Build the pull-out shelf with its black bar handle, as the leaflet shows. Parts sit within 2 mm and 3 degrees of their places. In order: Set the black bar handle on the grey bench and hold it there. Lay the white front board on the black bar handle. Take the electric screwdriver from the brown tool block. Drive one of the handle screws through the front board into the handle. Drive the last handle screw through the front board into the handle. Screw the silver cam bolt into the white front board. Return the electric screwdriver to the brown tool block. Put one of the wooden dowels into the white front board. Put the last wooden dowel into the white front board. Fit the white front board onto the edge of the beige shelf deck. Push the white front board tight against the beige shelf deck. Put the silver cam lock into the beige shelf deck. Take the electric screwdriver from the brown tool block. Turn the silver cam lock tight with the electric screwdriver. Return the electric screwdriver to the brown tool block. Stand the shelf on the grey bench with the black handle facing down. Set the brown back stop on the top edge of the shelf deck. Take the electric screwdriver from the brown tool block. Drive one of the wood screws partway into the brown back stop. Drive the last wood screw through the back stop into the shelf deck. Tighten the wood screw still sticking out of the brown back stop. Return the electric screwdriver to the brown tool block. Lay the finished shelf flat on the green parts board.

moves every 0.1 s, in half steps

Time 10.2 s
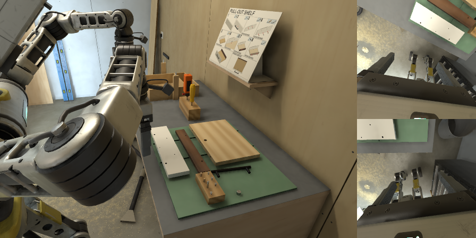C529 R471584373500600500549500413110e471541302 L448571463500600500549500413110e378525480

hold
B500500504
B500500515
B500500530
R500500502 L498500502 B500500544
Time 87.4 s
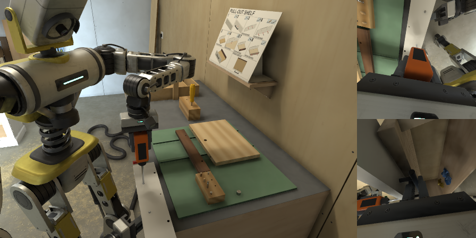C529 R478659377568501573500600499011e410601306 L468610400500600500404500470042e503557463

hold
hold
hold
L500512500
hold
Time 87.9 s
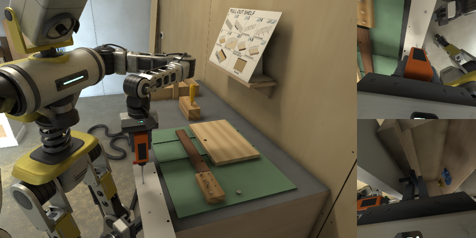C529 R478659377569501573500600499011e410601306 L468610400500600500405500469042e503557463

hold
R502496502 L500492500
R502500502 L500476500
L500476500
L498488500
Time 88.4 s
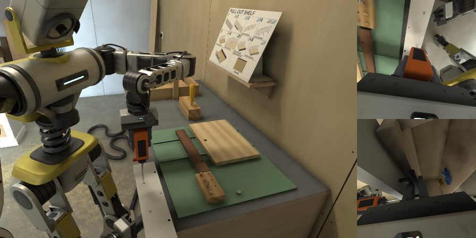C529 R478659378568500573500600500011e411601307 L468607400500600500404500471042e503556463

hold
R498500498
hold
hold
L528492496e500486510
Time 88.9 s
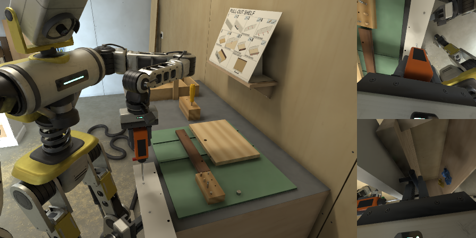C529 R478659377568500573500600500011e411601307 L468607400500600500404500471042e503555463

L558482491
L582474487
L592472485
L582476489
L568480489
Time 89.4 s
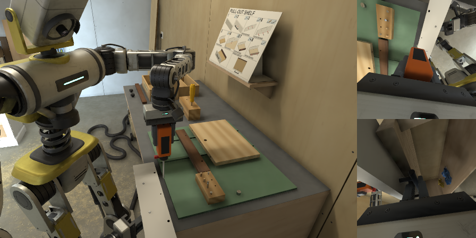C529 R478659377568500573500600500011e411601306 L488601397499600500404499471042e503552468

L566480489
L568480489
L568480489
L568480489
L578476487e500480484
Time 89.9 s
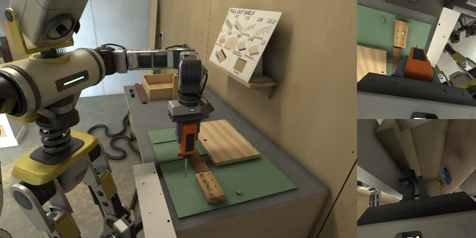C529 R478659377568500573500600500011e411601306 L505597395499600500404499471042e503550466

L588472487
L576476489
L552484491
L526492496
hold
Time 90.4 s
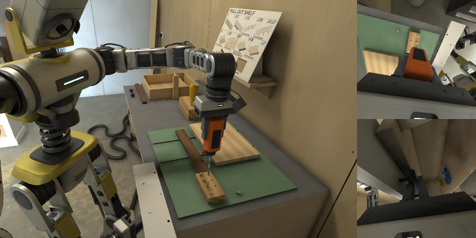C529 R478659377568500573500600500011e411601307 L524591392500600500404500471042e503547460

L500498500
hold
hold
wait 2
L500514500
L500530500
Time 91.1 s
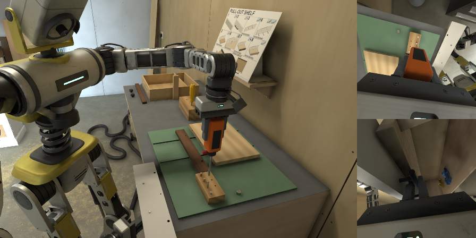C529 R478659377568500573500600500011e411601307 L524593392500600500404500471042e503548460

L500528500
L500516500
L498508500
L498506500
L500504500
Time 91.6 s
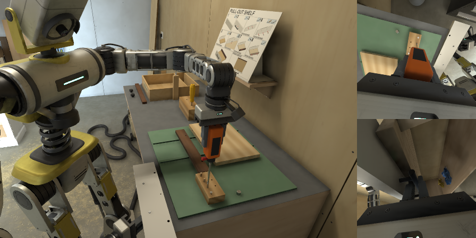C529 R478659377568500573500600500011e411601307 L524598391500600500404500471042e503550460

L500504500
hold
hold
hold
hold
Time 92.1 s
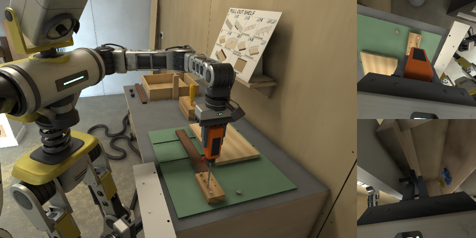C529 R478659377568500573500600500011e411601307 L524598391500600500404500471042e503550460

L500502500
hold
hold
L498484500
L494468500
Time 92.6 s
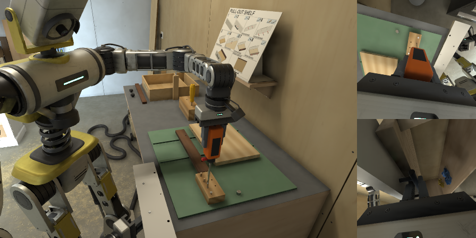C529 R478659377568500573500600500011e411601307 L524598392500600500404500470042e503550460

L476470498
L454486497
L438496495
L428500493e500498504
L430502495e500496500
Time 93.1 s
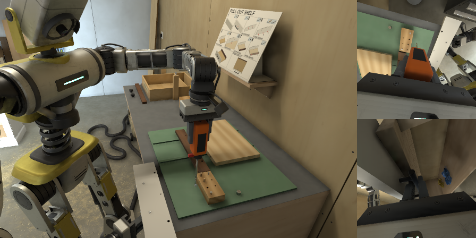C529 R478659377568500573500600500011e411601307 L513594391500600500404500471042e503549462

L438502495500498500500e500498498
L444502495e500500496
L444502495e500500494
L434502495e500498490
L428504495
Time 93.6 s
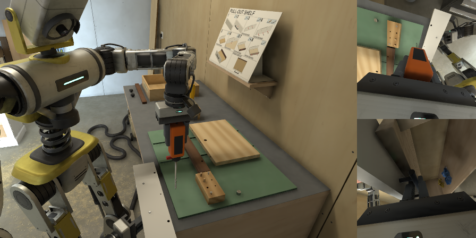C529 R478659377568501573500600500011e411601307 L494596389500600500405500470042e503549460

L436504495
L454502497
L474498498
hold
L500498500
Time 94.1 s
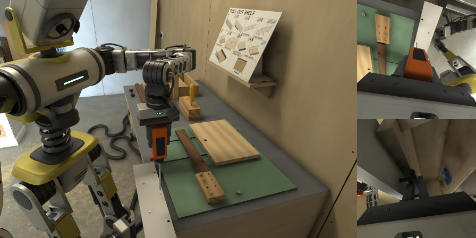C529 R478659377568500573500600500011e411601307 L484596388500600500405500470042e503549457

hold
hold
hold
hold
L500512500
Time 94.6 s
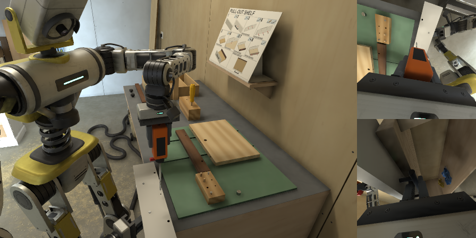C529 R478659377568500573500600500011e411601307 L484596388500600500405500470042e503549457

L502524502
L502522502
L500512502
L498508500
L498506500
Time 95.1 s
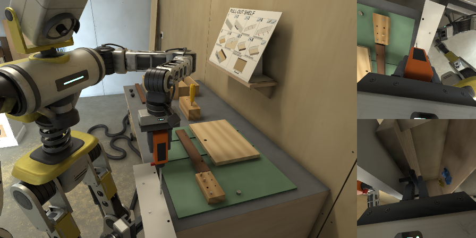C529 R478659377568500573500600500011e411601307 L484602388500600500405500470042e503552458

L500504500
L500504500
L500504500
L500506500
hold
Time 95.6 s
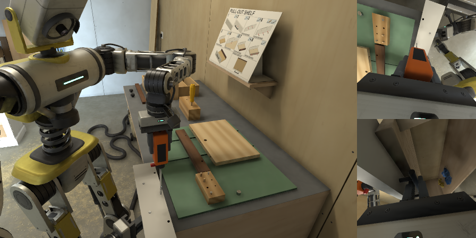C529 R478660377568501573499600500011e411601307 L484602388500600500405500470042e503552458

L498508500
L498508502
L498510502
hold
L498510504
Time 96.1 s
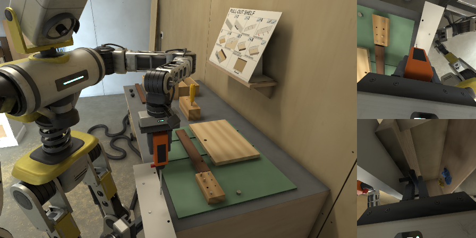C529 R478660377568501573499600500011e411601307 L484602388500600498405500470042e503552458

L500512504
hold
L500514504
hold
hold
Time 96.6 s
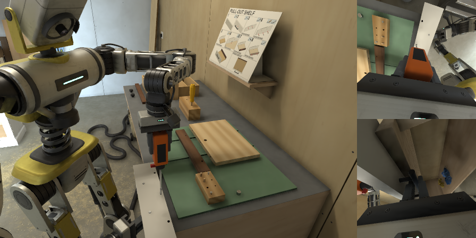C529 R478660377568501573499600500011e411601307 L484602387501600497405500470042e503552458

L500518506
L498520506
hold
L498522508
hold
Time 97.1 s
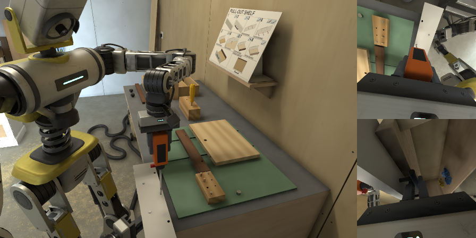C529 R478660377568501573499600500011e411601307 L484602387501600497405500470042e503552458

L500522506
L500522506
hold
hold
L498516508
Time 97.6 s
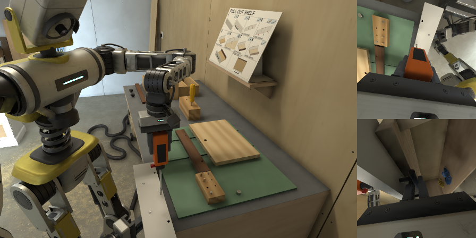C529 R478660377568501573499600500011e411601307 L484602387501600497405500470042e503552458

L498510508
L500506506
L500502506
L498500506
hold
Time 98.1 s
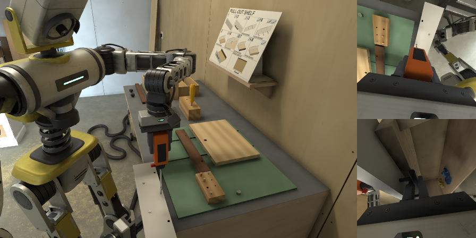C529 R478660378568501573499600500011e411601307 L484602388501600498405500470042e503552458

hold
hold
hold
L498502504
L498500506
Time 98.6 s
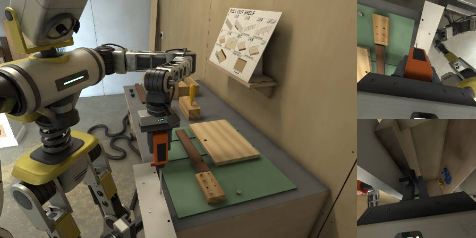C529 R478660378568501573499600500011e411601307 L484602388501600499405500470042e503552458

hold
hold
hold
hold
hold
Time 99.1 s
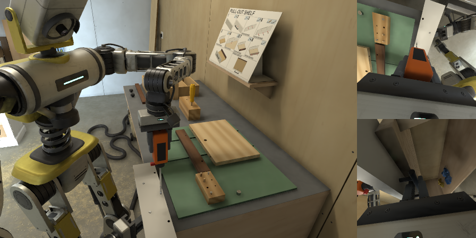C529 R478659377568501573499600500011e411601307 L484602389500600500405500470042e503552458

L498504500
L498508500
L500510502
L500512502
hold
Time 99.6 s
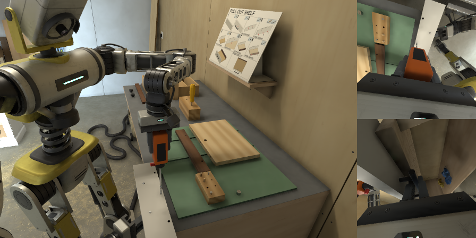C529 R478659377568501573499600500011e411601307 L484602389500600500405500470042e503552459

L500510500
hold
L498512502
hold
hold
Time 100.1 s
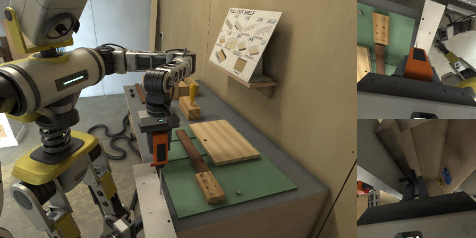C529 R478659377568500573499600500011e411601307 L484602389501600499405501469042e503553459

L500512502
hold
hold
L498516502
L498520502
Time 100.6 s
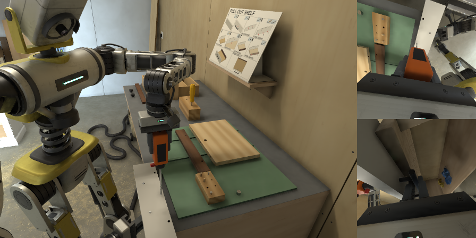C529 R478659377568501573499600500011e411601307 L484603389501600499405500469042e503553459

hold
L500522500
hold
L500524502
hold
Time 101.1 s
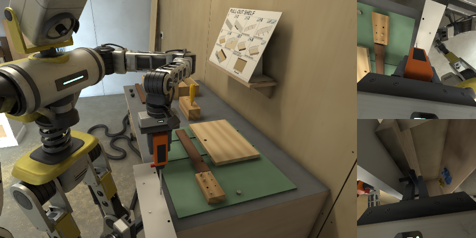C529 R478659377568500573500600500011e411601307 L484603389501600499405500469042e503553458

L500524502
L500524502
L498524502
L498526502
hold
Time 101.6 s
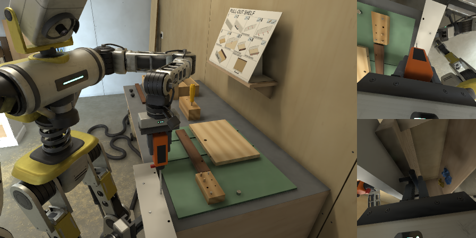C529 R478659377568500573499600500011e411601307 L484604389501600499405501468042e503553458

L500526500
L500526500
L500528502
hold
hold
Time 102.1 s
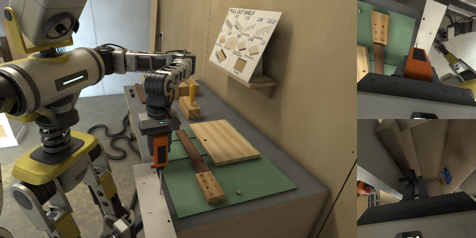C529 R478659377568501573499600500011e411601307 L484604389500600499406500467042e503554458

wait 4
L498502502
L498476504
L498446520e500468518
L496424538e498456532
L495416560e497458556
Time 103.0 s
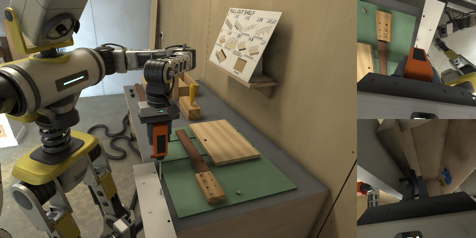C529 R478659377568500573500600500011e411601306 L484595393500600500405500470042e503548462

L495414578e491458572
L499432598
L501458614
L505480622500502500500
L509492624
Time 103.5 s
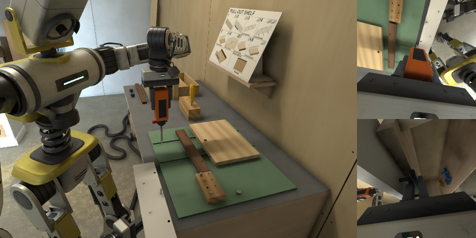C529 R478659377568500573500600500011e411601307 L484580420500600499404500470042e497543489

L509498626
L509500626502500500500
L509500626
L511498624
L511498626
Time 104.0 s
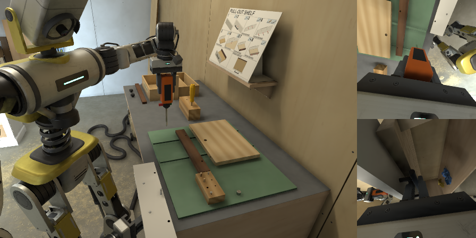C529 R478659377568500573500600500011e411601307 L486580451500600500404500471042e473549521

L513498626
L517498626502502500500
Re500498500 L519498624e396514535
L523500624e408508521
Re502502502 L527500624500500500500e418486515
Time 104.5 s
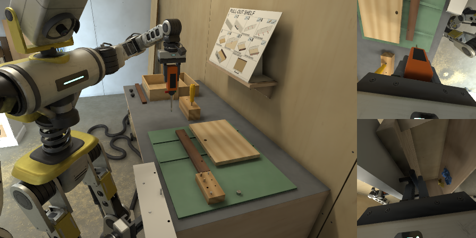C529 R478659377568500573500600500011e411601307 L491580485500600500404500472042e443552534

L529498624e428464509
L529498624e446448501
L531498624e460444496
L531496626502502498500e480462496
L531496626
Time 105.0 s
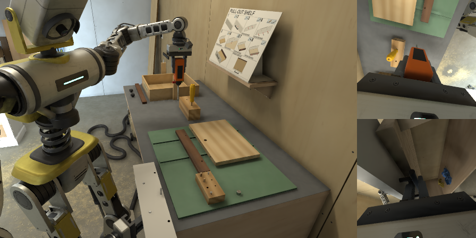C529 R478659377568500573500600500011e411601307 L499580522500600499404499472042e430541535

L531500624
L533508622
L533518620
L535536606
L533550588
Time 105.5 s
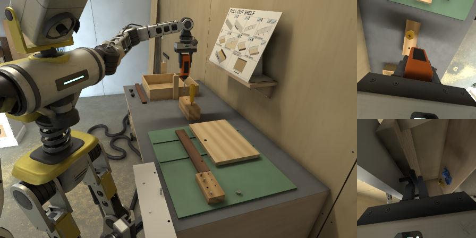C529 R478659377568500573500600500011e411601307 L508584553500600499404500473042e440542534

L527548564
L518536542
L508518522
hold
hold
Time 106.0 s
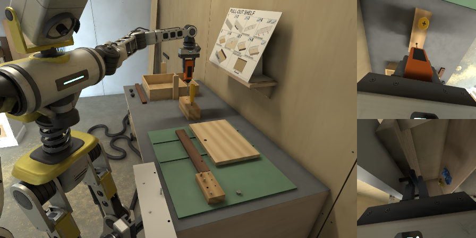C529 R478659377568500573500600500011e411601307 L513592563500600500404500473042e447545533

hold
hold
hold
hold
L500512500
L500526500
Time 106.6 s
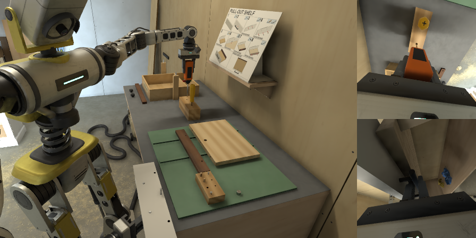C529 R478659377568500573500600500011e411601307 L513594563500600500404500473042e447545533

L500528500
L500524500
L498530500
L500540498
L500548500
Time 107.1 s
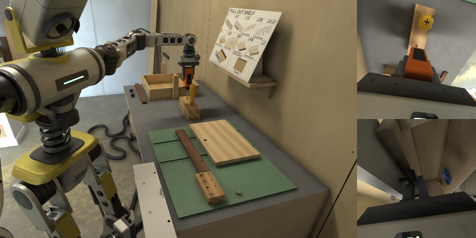C529 R478659377568500573500600500011e411601307 L513603563500600500404500473042e447546533

L500552500
L498542500
L498526500
L500510500
hold
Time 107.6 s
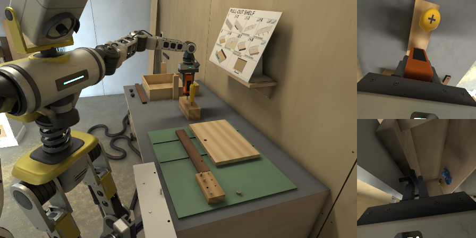C529 R478659377568500573500600500011e411601307 L513613563500600500404500473042e448547533

hold
L498496500
L498498500500500500524
hold
hold
hold
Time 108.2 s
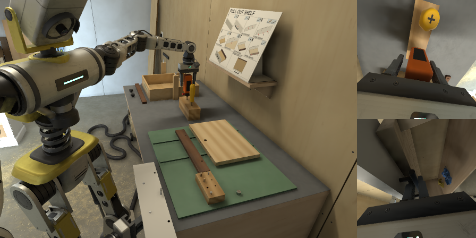C529 R478659377568500573500600500011e411601307 L513613563500600500404500473066e448547533

hold
hold
L500474500
L500444498
L500418494
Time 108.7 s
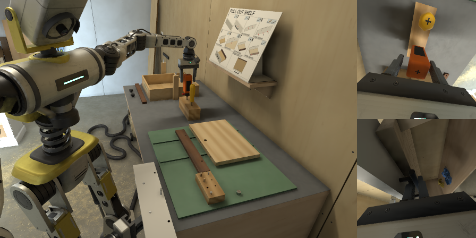C529 R478659377568500573500600500011e411601307 L513607563500600500404500473066e447546533

L504410482
L513434444
L521464406
L525478386
L527482382
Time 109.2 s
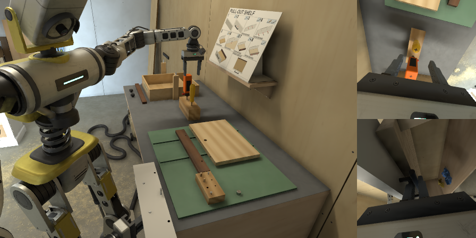C529 R478659377568500573500600500011e411601307 L518591542500600501404500473066e446544533

L529484380
L527486380
L523488380
L521490382498500500468
L517492392
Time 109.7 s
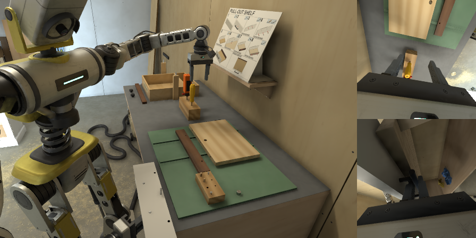C529 R478659377568500573500600500011e411601307 L524587512500600500404500473066e456548531

L513496406
L509498422500498500500
L507500432
L507502420
L507500402e554520467
